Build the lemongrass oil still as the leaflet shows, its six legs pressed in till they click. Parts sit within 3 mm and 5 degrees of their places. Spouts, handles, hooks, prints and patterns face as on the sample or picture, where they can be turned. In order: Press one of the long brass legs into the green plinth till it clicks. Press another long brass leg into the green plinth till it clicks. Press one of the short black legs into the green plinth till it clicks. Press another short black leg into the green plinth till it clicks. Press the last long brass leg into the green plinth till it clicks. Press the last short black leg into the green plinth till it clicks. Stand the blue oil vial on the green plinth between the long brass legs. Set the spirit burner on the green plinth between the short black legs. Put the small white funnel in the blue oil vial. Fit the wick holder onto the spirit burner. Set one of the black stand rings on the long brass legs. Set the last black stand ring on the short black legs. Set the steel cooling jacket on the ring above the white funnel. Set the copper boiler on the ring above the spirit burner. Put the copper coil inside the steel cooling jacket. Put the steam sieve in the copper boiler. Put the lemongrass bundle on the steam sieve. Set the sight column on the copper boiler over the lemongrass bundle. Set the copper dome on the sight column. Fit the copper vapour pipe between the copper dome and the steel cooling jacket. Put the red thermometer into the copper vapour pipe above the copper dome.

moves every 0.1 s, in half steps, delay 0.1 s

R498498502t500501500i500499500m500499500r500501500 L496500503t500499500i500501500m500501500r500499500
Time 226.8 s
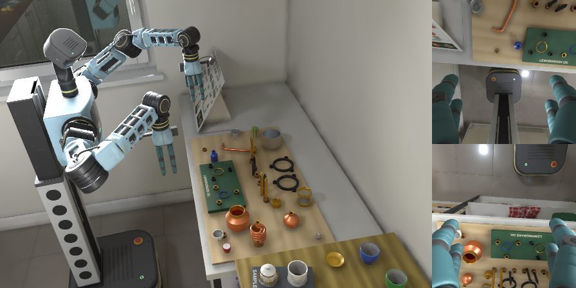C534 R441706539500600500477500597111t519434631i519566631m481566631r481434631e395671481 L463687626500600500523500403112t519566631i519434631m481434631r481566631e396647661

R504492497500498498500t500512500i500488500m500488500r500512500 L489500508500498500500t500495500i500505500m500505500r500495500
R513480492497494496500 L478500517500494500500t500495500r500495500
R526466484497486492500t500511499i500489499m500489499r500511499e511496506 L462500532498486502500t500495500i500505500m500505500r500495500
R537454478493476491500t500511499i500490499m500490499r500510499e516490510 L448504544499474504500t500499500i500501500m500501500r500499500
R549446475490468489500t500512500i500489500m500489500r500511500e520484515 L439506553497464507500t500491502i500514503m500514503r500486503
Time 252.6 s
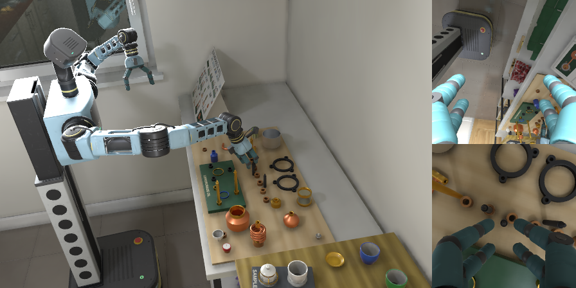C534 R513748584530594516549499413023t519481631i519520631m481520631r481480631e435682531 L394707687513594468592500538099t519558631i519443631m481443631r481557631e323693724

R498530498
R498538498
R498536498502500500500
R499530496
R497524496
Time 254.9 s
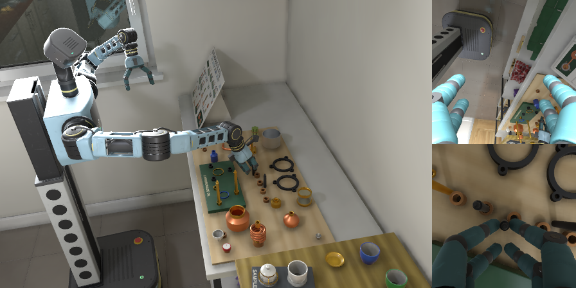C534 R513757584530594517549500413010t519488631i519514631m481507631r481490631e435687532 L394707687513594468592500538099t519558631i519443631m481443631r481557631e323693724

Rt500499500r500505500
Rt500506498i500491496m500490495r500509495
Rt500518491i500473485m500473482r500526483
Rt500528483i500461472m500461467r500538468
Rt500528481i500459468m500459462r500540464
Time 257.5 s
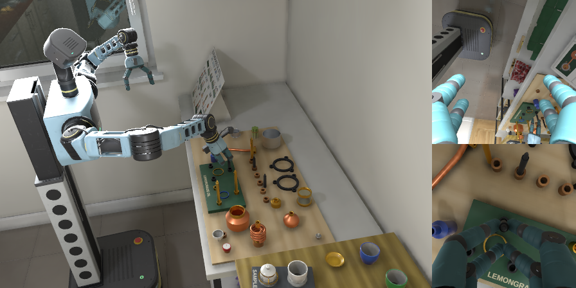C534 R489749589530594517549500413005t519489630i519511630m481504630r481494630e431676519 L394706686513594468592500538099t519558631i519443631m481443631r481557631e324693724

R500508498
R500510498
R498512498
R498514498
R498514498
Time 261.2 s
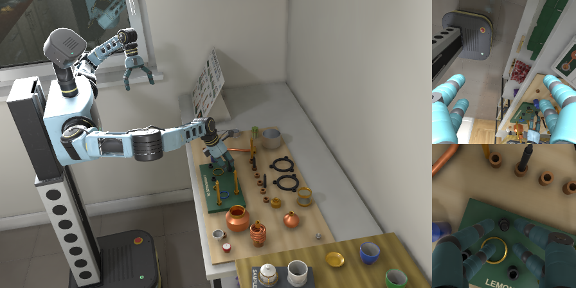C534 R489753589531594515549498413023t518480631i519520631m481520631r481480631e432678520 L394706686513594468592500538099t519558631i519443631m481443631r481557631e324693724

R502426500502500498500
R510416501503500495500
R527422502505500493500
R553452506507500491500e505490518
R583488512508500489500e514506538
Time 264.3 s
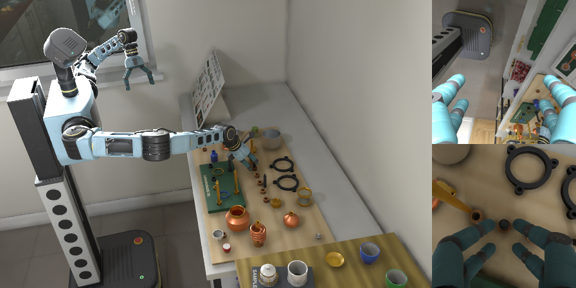C534 R515758593543587525549500413018t518483631i519518631m481518631r481482632e435687532 L394707687513594468592500538099t519558631i519443631m481443631r481557631e323693724

Rt500505500i500495500m500495500r500506500
Rt500505500i500495500m500495500r500506500
Rt500505500i500495500m500495500r500506500
Rt500500499i500499500m500495500r500506500
Rt500499499i500500499m500495500r500506499
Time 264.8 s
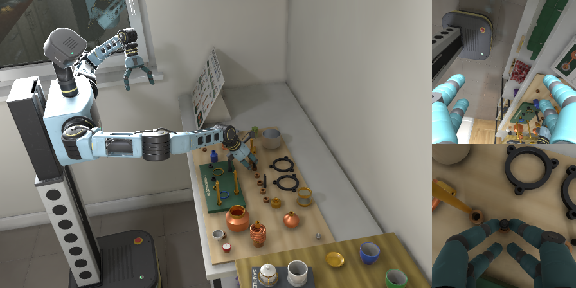C534 R515758593543587525549500413008t518489632i519513632m481510631r481491632e435687532 L394706687513594468592500538099t519558631i519443631m481443631r481557631e323693724

Rt500499500m500495500
Rt500506498i500490496m500492496r500509496
Rt500518491i500472485m500475484r500525484
Rt500528483i500460471m500463470r500538469
R498496498t500530480i500458466m500461465r500540463
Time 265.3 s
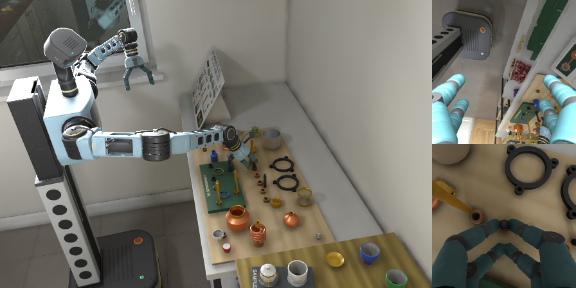C534 R515758593543587525549500413005t518489630i519511630m481506630r481495630e435687532 L394707687513594468592500538099t519558631i519443631m481443631r481557631e323693724

R498484498t500528482
R498468498r500539464
R496442499
R490418499i500458465
R476406500
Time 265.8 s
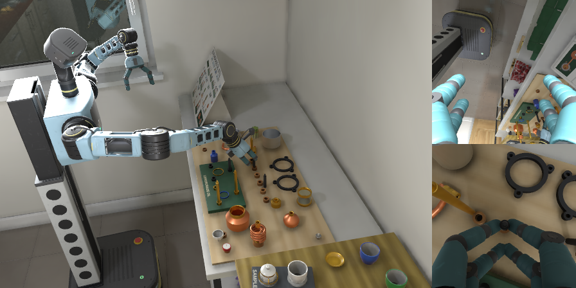C534 R515752593544587525549500413004t518490629i519511630m481505630r481496630e435685531 L394707687513594468592500538099t519558631i519443631m481443631r481557631e323693724

R456406500
R430424502
R406446504
R385478505e476460447
R372504507
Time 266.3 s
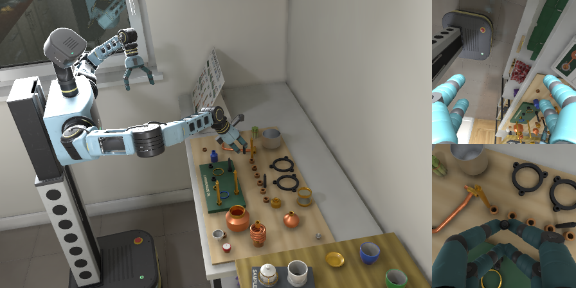C534 R503737594544586525549500413004t518490629i519511630m481505630r481496630e432676523 L394707687513594468592500538099t519558631i519443631m481443631r481557631e323693724

R368526507
R368542507
R378552506
R392554506
R417550502
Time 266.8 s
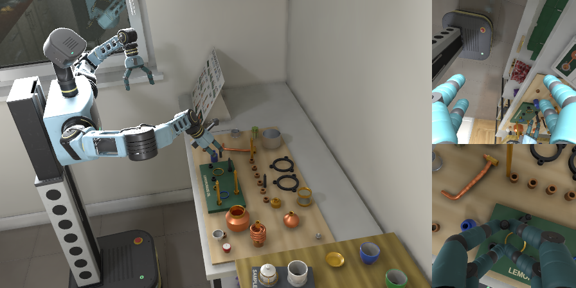C534 R479743596544586524549500413004t518490629i519511630m481505630r481496630e428672514 L394706687513594468592500538099t519558631i519443631m481443631r481557631e323693724

R442540503
R466524501
hold
hold
hold
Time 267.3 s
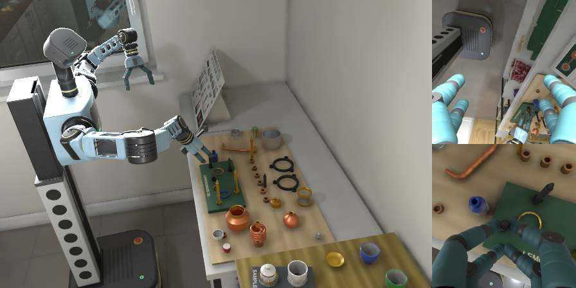C534 R469749597544586525549500413004t518490629i519511630m481505630r481496630e428675513 L394707687513594468592500538099t519558631i519443631m481443631r481557631e324693724

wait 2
R500504498498500500500
R500508498496502499500
R498512498
R498514500
R498514500
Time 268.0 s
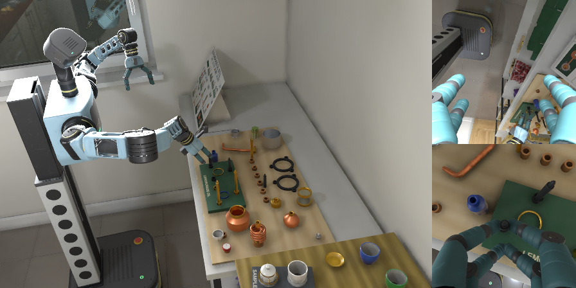C534 R469751596544587523548499412004t518490629i519511630m481505630r481496630e429675514 L394706686513594468592500538099t519558631i519443631m481443631r481557631e323693724

R498514498
R498514498
R498514498
R498514498
R498514498e503500508
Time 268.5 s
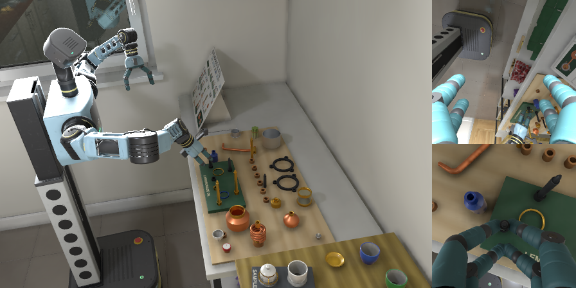C534 R469754597544587523548498412004t518490629i519511630m481505630r481496630e429677515 L394706686513594468592500538099t519558631i519443631m481443631r481557631e323693724

R498516498
R498518498
R498522498
R498524498
hold
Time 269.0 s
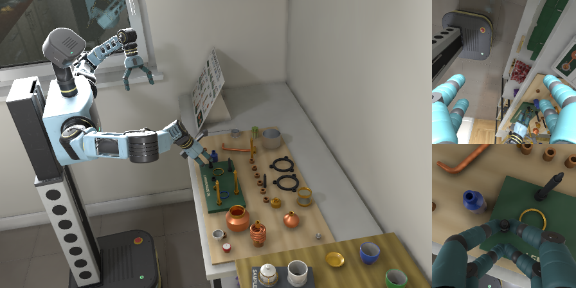C534 R469755597545586523548498412003t519491629i519511630m481505630r481496630e430676516 L393706686513594468592500538099t519558631i519443631m481443631r481557631e324693724

hold
R500514498
R499508496
R499502496
R500496498
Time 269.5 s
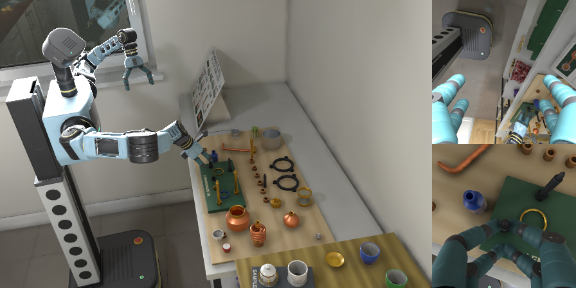C534 R469755597546586523548498412003t519491629i519511630m481505630r481496630e430677516 L393707687513594468592500538099t519558631i519443631m481443631r481557631e324693724

R500494498
R498494498
R498494498
hold
hold
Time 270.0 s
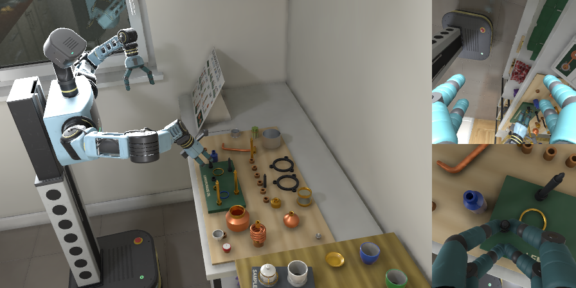C534 R469755597544587523548498412003t518491629i519511630m481505630r481496630e430676516 L394707687513594468592500538099t519558631i519443631m481443631r481557631e324693724

Rt500521488i500465477m500469477r500532476
Rt500508497i500487495m500488494r500512494
Rt500499500i500501500m500501500r500499500
Rt500497500i500503500m500503500r500497500
Rt500495499i500504499m500505499r500495499
Rt500491501i500507499m500511500r500488500
Ri500505500
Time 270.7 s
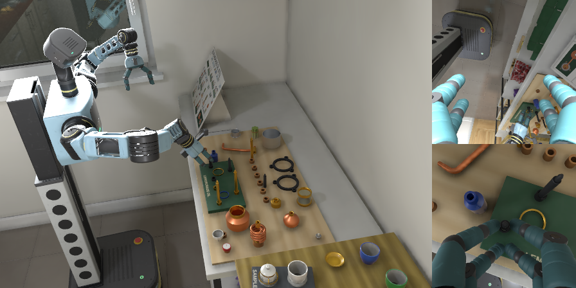C534 R469754597544587523548498412011t518487629i519515631m481509630r481492630e430676515 L394706687513594468592500538099t519558631i519443631m481443631r481557631e324693724

Rt500496502m500508501r500491501
hold
hold
R500498498
R500486498
R500470498
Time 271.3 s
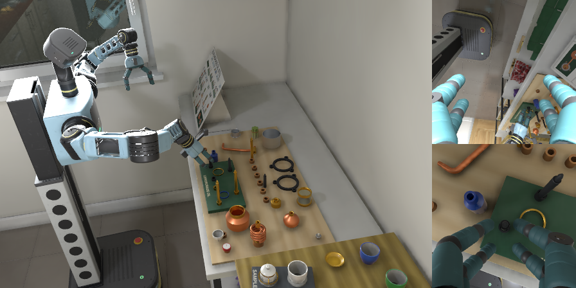C534 R469754597544587523548498412022t518480631i519520631m481519631r481481631e430676515 L394706687513594468592500538099t519558631i519443631m481443631r481557631e324693724

R498450498
R500436498
R515434504
R536438509
R565444519
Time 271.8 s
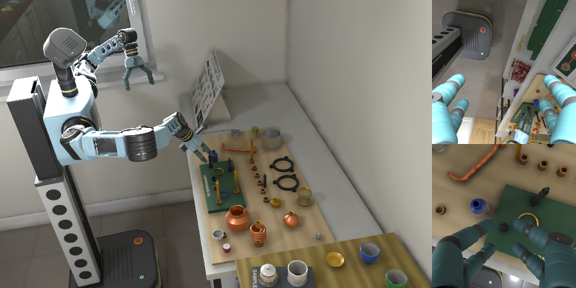C534 R470745597544587523548498412022t518480631i519520631m481519631r481481631e428672514 L394706686513594468592500538099t519558631i519443631m481443631r481557631e324693724

R591446527e515486544
R610452534502500500500e519490558
R621458537
R627466540504500497500
R629476540
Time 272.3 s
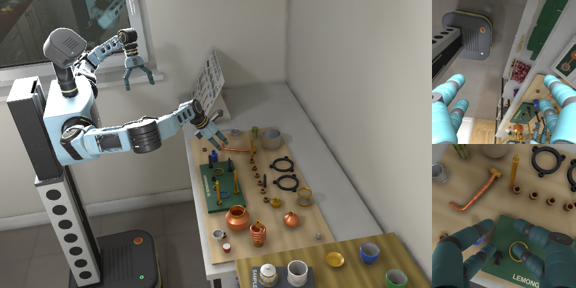C534 R488735602543587523548499412022t518480631i519520631m481519631r481481631e431670522 L394707687513594468592500538099t519558631i519443631m481443631r481557631e324693724

R620492535504500497500
R606508531
R576520521
R546528513
R523522505
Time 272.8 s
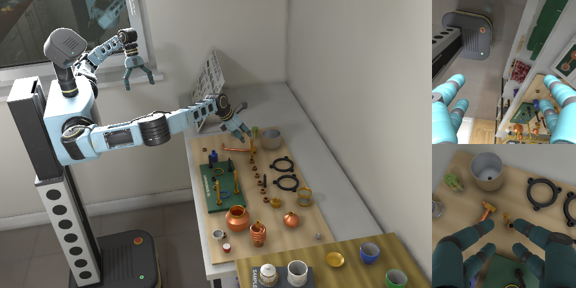C534 R510734610543587524548500412022t518480631i519520631m481519631r481481631e435676540 L394707687513594468592500538099t519558631i519443631m481443631r481557631e324693724

hold
hold
hold
hold
R498508498
